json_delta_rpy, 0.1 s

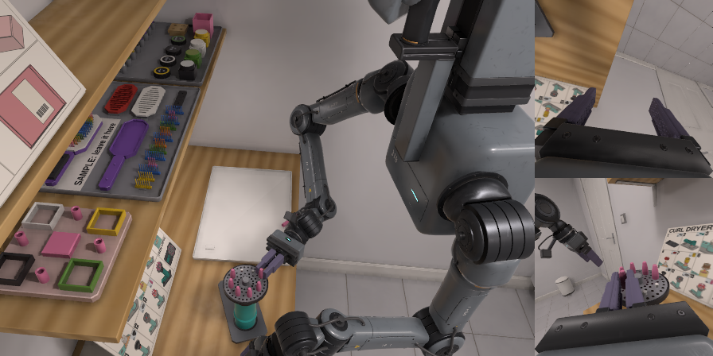R 408 23 229, 70 72 0, 72 -70 1, 13. L 478 301 204, 47 6 -88, -2 100 6, 94. Base. Camera 514 698 1175, -11 -73 -67, -99 12 4

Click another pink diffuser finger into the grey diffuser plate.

{"right": {"grip": 0.00}}
